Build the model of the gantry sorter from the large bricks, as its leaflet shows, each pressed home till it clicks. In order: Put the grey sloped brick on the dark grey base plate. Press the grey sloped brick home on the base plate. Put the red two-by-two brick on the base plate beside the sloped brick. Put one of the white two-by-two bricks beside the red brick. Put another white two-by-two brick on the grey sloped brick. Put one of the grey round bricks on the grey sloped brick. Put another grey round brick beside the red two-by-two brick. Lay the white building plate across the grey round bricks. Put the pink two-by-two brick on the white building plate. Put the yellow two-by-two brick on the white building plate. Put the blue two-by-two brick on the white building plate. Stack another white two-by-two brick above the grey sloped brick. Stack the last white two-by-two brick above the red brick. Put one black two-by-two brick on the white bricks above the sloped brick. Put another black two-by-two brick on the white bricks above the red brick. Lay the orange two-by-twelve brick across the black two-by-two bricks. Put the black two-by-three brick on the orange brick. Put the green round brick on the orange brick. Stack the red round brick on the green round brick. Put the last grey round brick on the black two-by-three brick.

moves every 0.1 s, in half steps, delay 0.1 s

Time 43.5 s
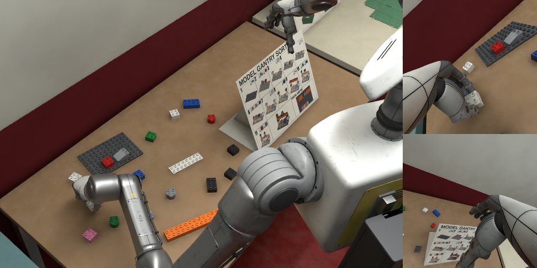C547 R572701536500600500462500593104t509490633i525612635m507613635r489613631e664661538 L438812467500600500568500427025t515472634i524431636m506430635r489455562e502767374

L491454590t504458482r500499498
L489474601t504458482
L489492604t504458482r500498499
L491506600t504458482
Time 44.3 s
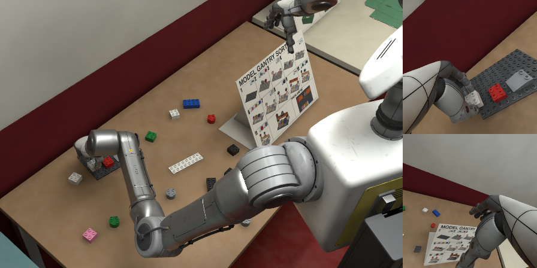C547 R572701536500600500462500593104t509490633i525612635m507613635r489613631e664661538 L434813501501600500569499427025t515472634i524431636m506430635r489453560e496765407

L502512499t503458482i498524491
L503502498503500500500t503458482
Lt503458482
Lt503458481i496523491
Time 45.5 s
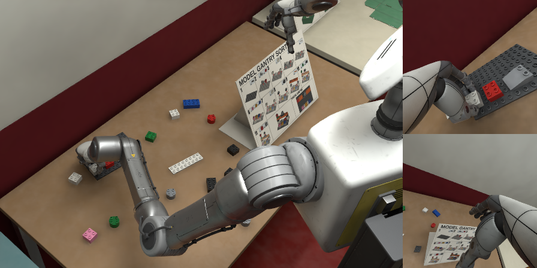C547 R572701536500600500462500593104t509490633i525612635m507613635r489613631e664661538 L434819502500600501571501429025t515472634i527431636m507430635r489453560e498767408

L499500498t503458481
L498500494t503458481
L500500493t503458481
L505500494t503458482
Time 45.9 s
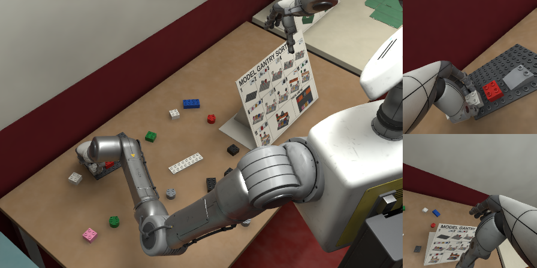C547 R572701536500600500462500593104t509490633i525612635m507613635r489613631e664661538 L434819502500600501570501429025t515472634i527431636m507430635r489453560e498767408

L507500495t503458482
L504502499t503458482
L502504499t503458482
L502508499t503458481
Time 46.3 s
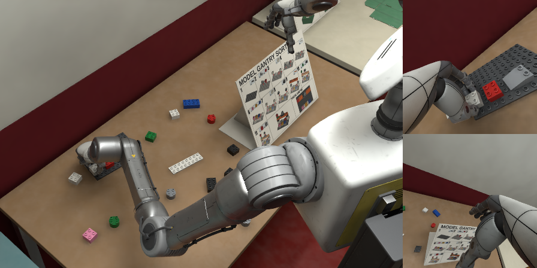C547 R572701536500600500462500593104t509490633i525612635m507613635r489613631e664661538 L434819501500600502571501429025t515472634i527431636m507430635r489453560e499767408

L502512499t503458481
L502516499t503458481
L502520499t503458481
Lt503458481m499519491
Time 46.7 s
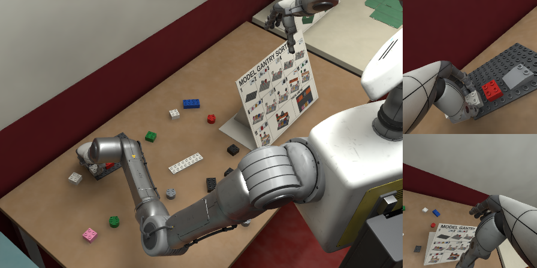C547 R572701536500600500462500593104t509490633i525612635m507613635r489613631e664661539 L434820502500600502570501429025t515472634i527432635m507430635r489453560e499767409

Lt503458482
Lt503458482
Lt503458482
Lt502467488i496517494m499514494
L503506498t500488497i499506498m500505498
L503500498t500501500i501500500m499500500
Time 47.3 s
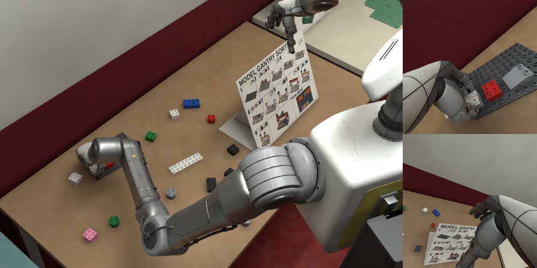C547 R572701536500600500462500593104t509490633i525612635m507613635r489613631e664661539 L434820501500600501571501429026t515473634i527431636m508430635r489453560e499767409

L503498498i501500500m499500500
Li500499500m500499500
L503496498t500499500
L503492498t500502500i499497500m501497500
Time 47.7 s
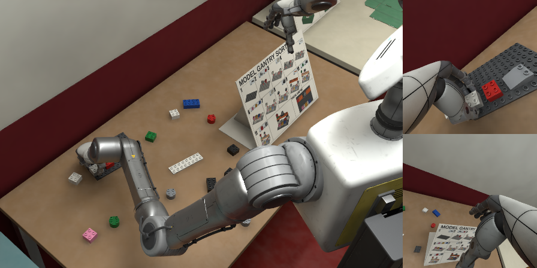C547 R571701536500600500462500593104t509490633i525612635m507613635r489613631e664661538 L434820502500600501570501429030t514475634i528430636m507428635r489453560e499767408

L503486498t499505500i499492500m500493500r500502503
L500480497t499507500i499489500m500490500r500503507
L498468497500498500500t499504500i499492500m499493500r500503507
L494456495500494500500t500501500i499497500m499498500r500501506
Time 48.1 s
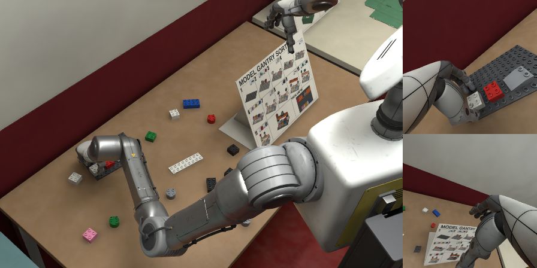C547 R572701536500600500462500593104t509490633i525612635m507613635r489613631e664661538 L434816501500600501571501429046t513481634i526419636m507419635r489456566e498767407

L478454484500484500500t500499500r500500504
L464462474499476498500r500500503
L456478470497470500500
L456492470498470501500
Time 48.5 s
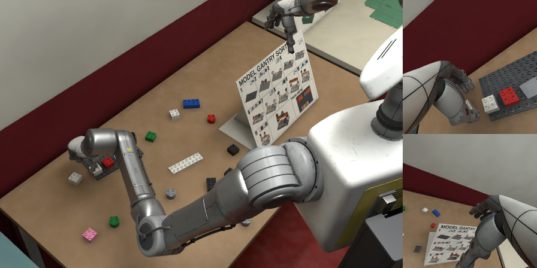C547 R572701536500600500462500593104t509490633i525612635m507613635r489613631e664661538 L428808497500600501580500440045t514480634i526419636m507419635r489456571e497766408

L461504474498474501500
L471512477498480501500
L482514486498486501500
L495514493
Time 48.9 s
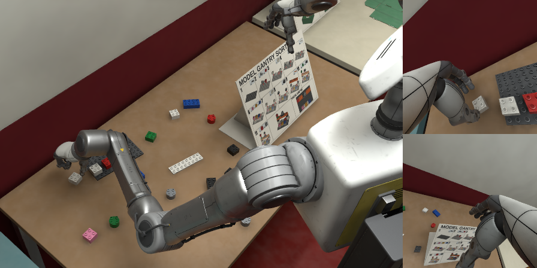C547 R571701536500600500462500593104t509490633i525612635m507613635r489613631e664661538 L419811492500600500590500456045t514480634i526419636m507419635r489456571e496765411

L500508497
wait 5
L504496499
hold
hold
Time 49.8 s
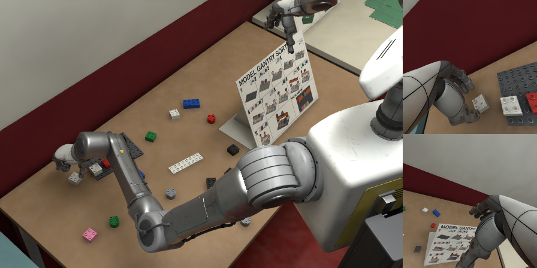C547 R572701536500600500462500593104t509490633i525612635m507613635r489613631e664661538 L419812492500600500590500456045t514480634i526419636m507419635r489456571e497765411

hold
L503518500500498500500t501497500i500504499m500503500
L503540500t501495500i500506499m500504500
L503542500i500505500m500504500
L503530498t501496500i500504500m500504500
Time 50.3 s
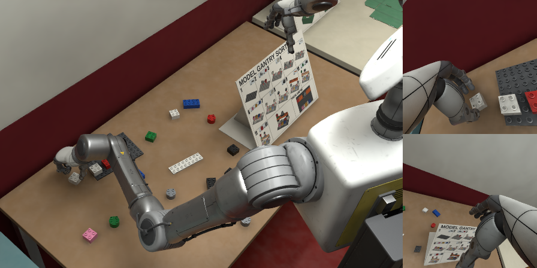C547 R572701536500600500462500593104t509490633i525612635m507613635r489613631e664661538 L419816492500600500590500457039t514478634i526423635m507422635r489456571e497766412

L503514498t501496500i500504500m500504500
Li500504500m500504500
Lt501496500i500504500m500504500
Lt500501500i500499500m500504500
